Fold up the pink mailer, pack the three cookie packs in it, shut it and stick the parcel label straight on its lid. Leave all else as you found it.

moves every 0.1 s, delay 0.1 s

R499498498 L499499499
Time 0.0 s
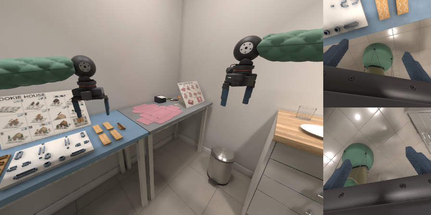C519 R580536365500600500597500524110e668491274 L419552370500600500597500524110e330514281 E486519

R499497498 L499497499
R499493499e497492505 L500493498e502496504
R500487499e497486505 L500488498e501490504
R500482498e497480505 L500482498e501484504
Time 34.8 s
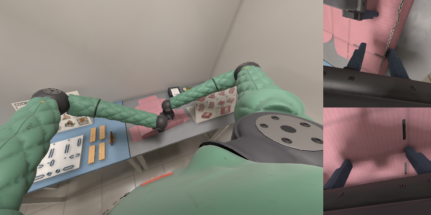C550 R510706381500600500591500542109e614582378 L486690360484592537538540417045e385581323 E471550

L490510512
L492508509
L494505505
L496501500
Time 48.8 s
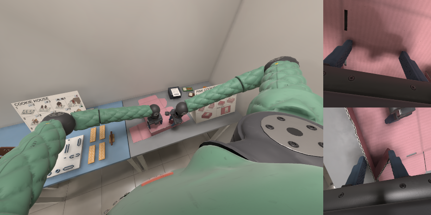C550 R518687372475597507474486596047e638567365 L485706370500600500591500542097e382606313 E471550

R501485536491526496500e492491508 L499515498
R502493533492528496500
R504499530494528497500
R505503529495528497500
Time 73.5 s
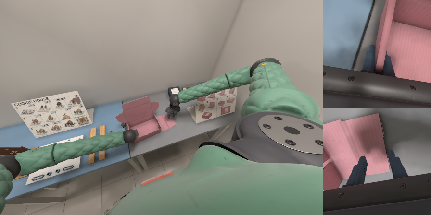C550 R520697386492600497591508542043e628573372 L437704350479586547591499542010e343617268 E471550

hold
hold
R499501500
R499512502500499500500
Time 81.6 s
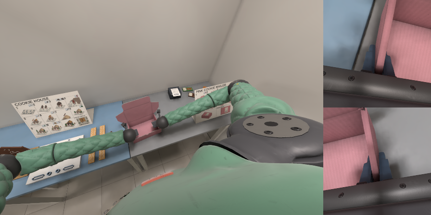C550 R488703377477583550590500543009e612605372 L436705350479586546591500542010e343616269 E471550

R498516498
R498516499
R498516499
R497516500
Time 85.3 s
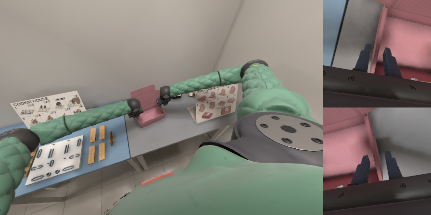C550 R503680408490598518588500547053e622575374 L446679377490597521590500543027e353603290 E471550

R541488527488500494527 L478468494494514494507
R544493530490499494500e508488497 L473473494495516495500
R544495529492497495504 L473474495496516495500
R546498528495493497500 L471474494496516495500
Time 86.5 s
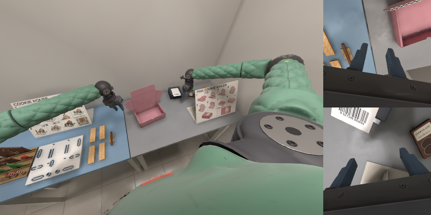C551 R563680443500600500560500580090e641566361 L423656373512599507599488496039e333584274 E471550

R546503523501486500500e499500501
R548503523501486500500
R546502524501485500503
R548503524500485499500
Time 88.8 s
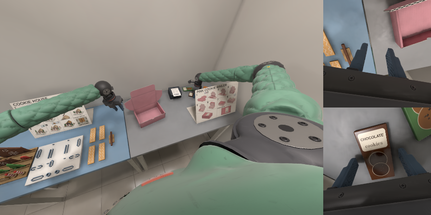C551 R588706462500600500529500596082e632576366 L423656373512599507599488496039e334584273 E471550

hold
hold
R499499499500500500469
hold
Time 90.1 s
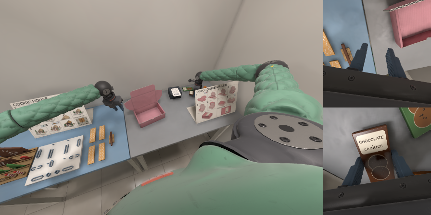C551 R587694462499600500530500596055e637570363 L423656373512599507599488496039e333584273 E471550

R478454487500506500500e502487501
R468464480499509500500
R460474476499511500500
R457479475500513500500
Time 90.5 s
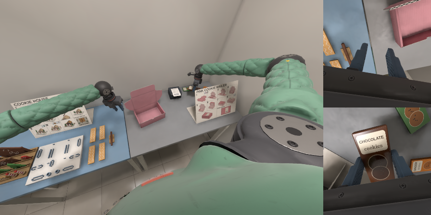C550 R576677456499600500539500592055e641564361 L423656373512599507599488496039e333585274 E471550

R456481474500513500500
R457480474499513500500
R456480472499513500500e487499512
R457482472500513500500e485500513
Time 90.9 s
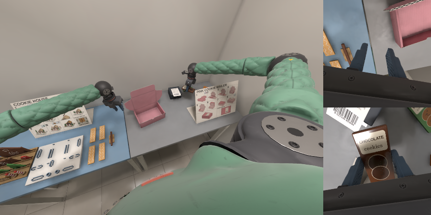C551 R558670445500600500557500582055e640563362 L423656373512599507599488496039e333585274 E471550

R458486468500513500500e486501512
R461492463500514500500
R465500459500515500500
R470506457499515501500
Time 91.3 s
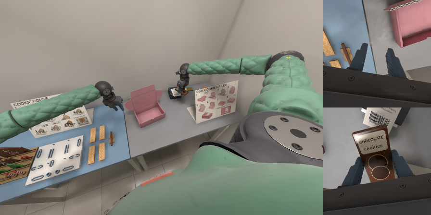C551 R541665432500600501572499569055e638563364 L423656373512599507599488496039e334584274 E471550

R472510455500514501500
R472511455500513500500
R467510460500511500500e480509515
R459510466499509500500e471511521
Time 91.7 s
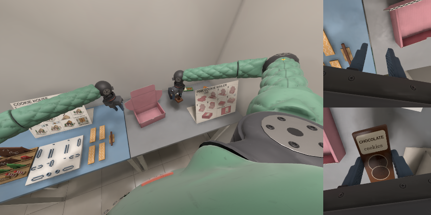C550 R528670413500600500585500553055e634566367 L423656373512599507599488496039e333584274 E471550

R454509476500505500500e465514524
R451508482500502500500e459515526
R448508485e455517526
R448507486e453516525
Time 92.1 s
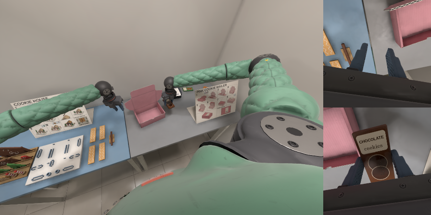C551 R508674404500600500588500547055e620572377 L423656374512599507599488496039e334584275 E471550

R449507486e452516523
R449506487e450517521
R450509487e451518518
R452514488e449519516
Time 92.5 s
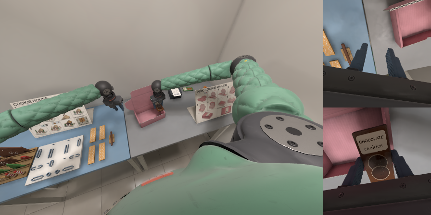C551 R487679399500600500588500547055e601578385 L424656373512599507599488496039e334584274 E471550

R462526490e455522511
R473538493e463527505
R487547495e472527501
R497546498
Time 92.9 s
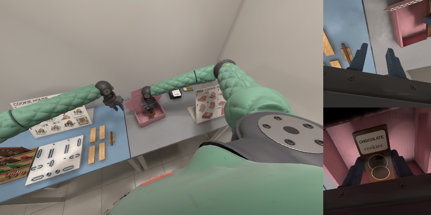C551 R472692396500600500588500547055e587587387 L424656373512599507599488496039e335584275 E471550

R500532499
R501517498
R500504499
R500501498
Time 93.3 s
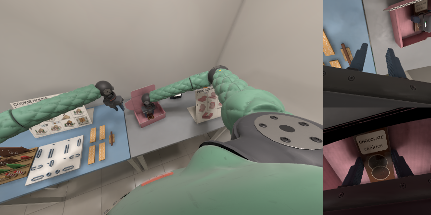C551 R472705395500600500588500547055e585592386 L424656373512599507599488496039e335584274 E471550

hold
hold
hold
hold
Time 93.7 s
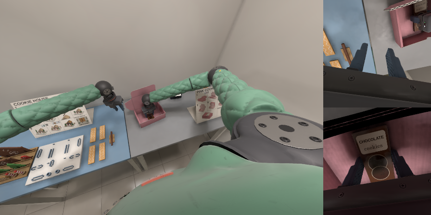C551 R472705395500600500588500547055e585593386 L424656373512599507599488496039e335584275 E471550

R500498499
R500498499
hold
R500498499
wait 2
R500498499500500500518
R500496499
R500494499
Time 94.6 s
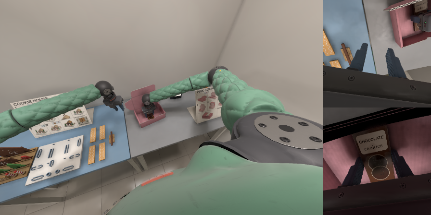C551 R472705396500600500588500547065e585592386 L424656373512599507599488496039e335584275 E471550

R500490498
R500472498
R502454499e505479505
R510448504
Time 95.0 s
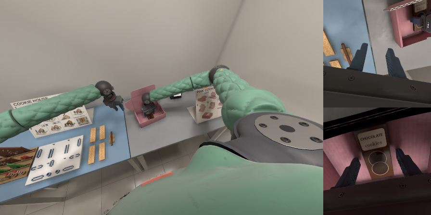C551 R472697395500600500588500547073e588587387 L424656373512599507599488496039e335584274 E471550

R520454509500500500504
R534471515
R544487520500500500505e531488491
R549497523e531491489
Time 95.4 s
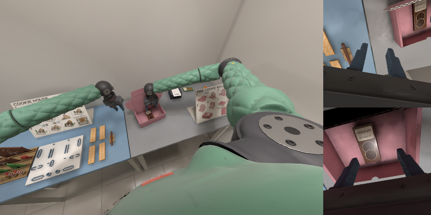C550 R483681401499600500588501547079e603578384 L424656373512599507599488496039e335584275 E471550

R549498523500500499503e530492488
R549499523500499499500e527493488
R548499525500498500500e526492488
R546499527501494501500e524492488
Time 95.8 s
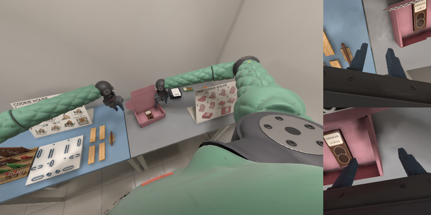C551 R504681412500600500588500548082e617574377 L423656373512599507599488496039e334585274 E471550

R543498529501490502506
R541499533501487502500
R539500535502484502500
R540499536502482502500
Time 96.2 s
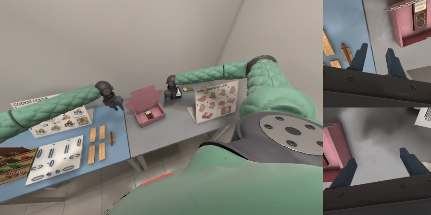C550 R523682426496600501579502561088e627571372 L423656373512599507599488496039e334584275 E471550

R540499536502482503505e508496495
R539499534502483503500e505496497
R539498535502482503503
R540498535502482503500
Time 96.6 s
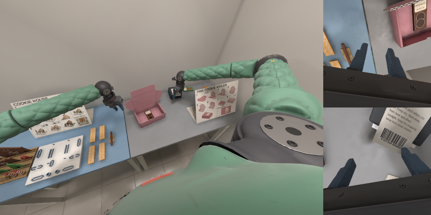C551 R540682441492600502560504580096e633568368 L423656373512599507599488496039e334584274 E471550

R540499535503482503503
R538499535503482503500
R540500535502482502503e490505507
R539499535502482502500
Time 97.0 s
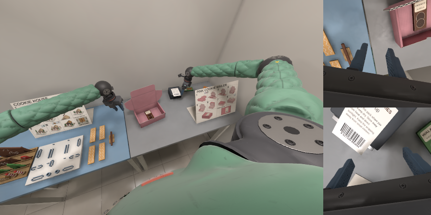C551 R557682457486599501536504593102e634569367 L423656373512599507599488496039e333584274 E471550

R539498535502482503503
R538499533502483503500
R540499535503482503503
R540498535503482503500e473516517
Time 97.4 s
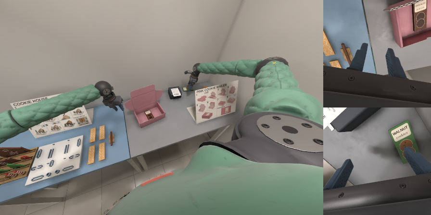C551 R574683473482598499510502599108e631573368 L423656373512599507599488496039e333584274 E471550

R537498532502483502500e468517518
R521498518502490501500e474514516
R506499504501497500500
hold
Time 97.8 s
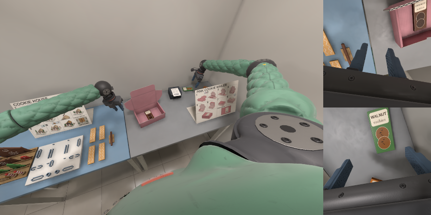C551 R587683484479598498490500600108e625575371 L423656373512599507599488496039e333584273 E471550

hold
hold
hold
hold
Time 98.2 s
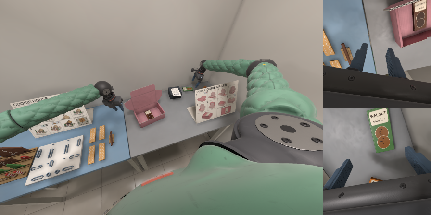C551 R587683484479598498490500600108e625575372 L423655373512599507599488496039e333584274 E471550

R499498499
hold
hold
hold
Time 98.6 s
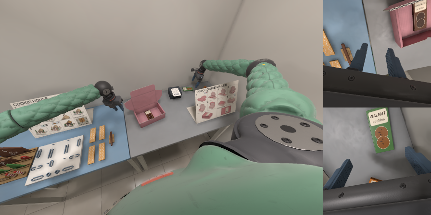C551 R586683484479598498490500600108e625575371 L423656373512599507599488496039e333584274 E471550

R485514496
R471533495
R469546495500499500500
R479547497
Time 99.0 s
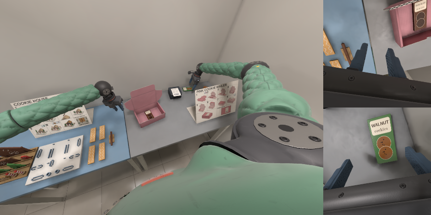C551 R578696483479598498490500599108e618582375 L423656373512599507599488496039e333584274 E471550

R488533497
R495516497e475516508
hold
R500497498
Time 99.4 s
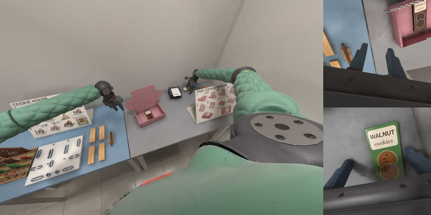C551 R575706482479598498490500599108e614587375 L423656373512599507599488496039e333584273 E471550

hold
R499498499500500500460
R499498499500500500460
R500498498500500500460
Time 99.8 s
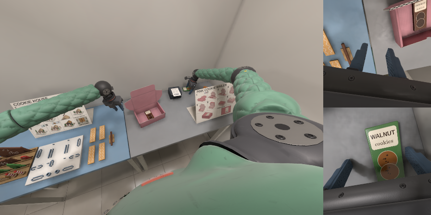C551 R574706483479598498490500599107e613588376 L423656373512599507599488496039e333584274 E471550

R500497498
R500497498500500500466
hold
hold
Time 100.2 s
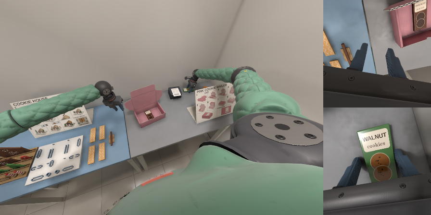C551 R575706483479598497490500599058e613588376 L423656373512599507599488496039e333584274 E471550

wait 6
R500497498
hold
R500496498
hold
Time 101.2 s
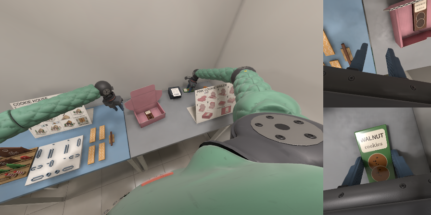C551 R575706483479598497490500599055e613587376 L423656373512599507599488496039e333584274 E471550

hold
hold
R504475499
R508453498
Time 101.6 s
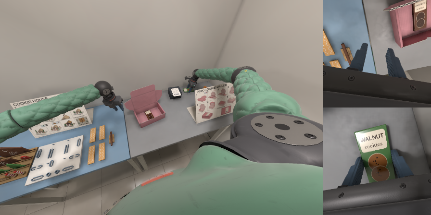C551 R575703482479598497490500599055e615585375 L423656373512599507599488496039e333584273 E471550

R508442494501502499500
R500446488500504500500e516476496
R487460477500508500500
R473473467500511500500
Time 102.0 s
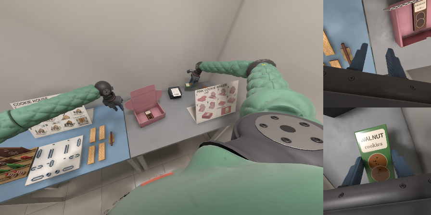C551 R575682478479598500497499600055e629573370 L423656373512599507599488496039e333584274 E471550

R466485462499512500500
R464489460499513501500
R464493460499514501500e504495498
R463493458500514500500
